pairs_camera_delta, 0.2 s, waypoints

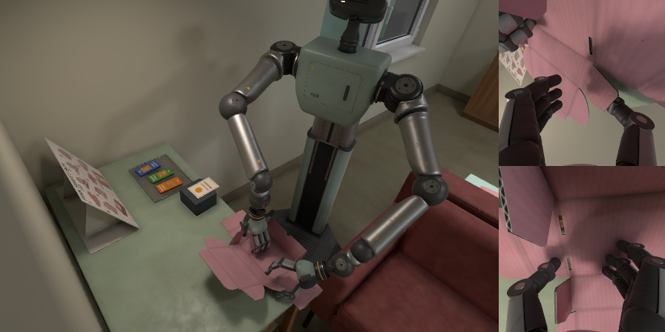R 8 292 1229, -12 78 62, 63 54 -56, 70, tips 0 -43 144, 23 59 145, 0 45 146, -23 40 146. L 86 394 1070, -91 32 26, 30 95 -12, 63, tips 0 41 145, 23 -39 147, 0 -39 146, -23 -39 146. Base. Camera 1824, 7 -75 -65

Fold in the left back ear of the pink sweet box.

R: position x=-3 y=+7 z=+11 rotation rx=+0.4 ry=-0.3 rz=+0.5 grip=-1 thumb thumb_x=+0 thumb_y=-1 thumb_z=+1 index index_x=+0 index_y=-14 index_z=+2 middle middle_x=+0 middle_y=-1 middle_z=+1 ring ring_x=+0 ring_y=+4 ring_z=+0 | L: position x=+7 y=-29 z=+0 rotation rx=+0.9 ry=+0.9 rz=-1.7 grip=-1 thumb thumb_x=+0 thumb_y=-1 thumb_z=+0 index index_x=+0 index_y=+0 index_z=+0 middle middle_x=+0 middle_y=+0 middle_z=+0 ring ring_x=+0 ring_y=+0 ring_z=+0 | base forward=+0 left=+0 turn_left=+0.0
